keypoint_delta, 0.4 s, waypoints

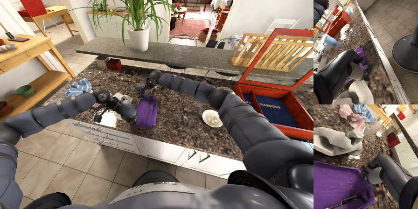R -100 531 491, -1 100 0, -84 -1 54, 0, tips 13 39 124, 17 47 124, 6 45 63, -10 43 57, -22 42 52. L -142 533 292, 0 100 1, -99 0 12, 0, tips 16 -40 123, 17 -53 124, 6 -45 63, -10 -42 57, -22 -42 52. Base. Head -6 52. Camera 546, 0 78 62, 100 0 0

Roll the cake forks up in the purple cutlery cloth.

R505500502505501498497501503t506530486i506473484m500500499r500500500l501500499 L501497503502500497502499497t503478490i505522489m500500500r500499499l500500499 E502500
